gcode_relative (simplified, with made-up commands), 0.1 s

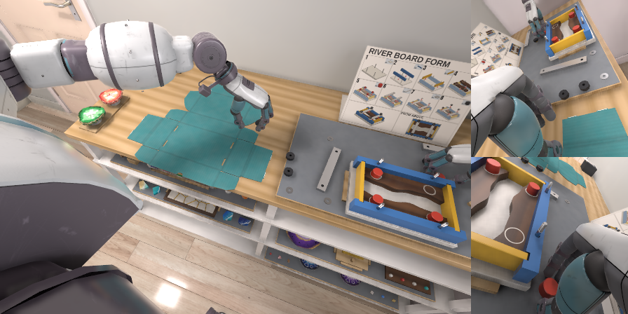R 793 -306 36, 0 0 -100, 0 100 0, 36, tips 21 30 153, 29 86 154, 6 86 154. L 561 280 146, 0 0 -100, -50 86 0, 33, tips 21 -32 153, 30 -85 155, 6 -84 154. Base. Camera 108 40 674, 49 32 -81, 55 -84 0

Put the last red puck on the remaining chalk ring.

T1 G91 G1 X0.0 Y0.0 Z0.0 A0.0 B0.0 C0.0 S31.1
T1 M100 (thumb) -0.2 5.2 0.0
T1 M100 (index) 0.0 -3.1 0.0
T1 M100 (middle) 0.0 -3.1 0.0
T2 G91 G1 X0.0 Y0.0 Z0.0 A0.0 B0.0 C0.0 S32.3
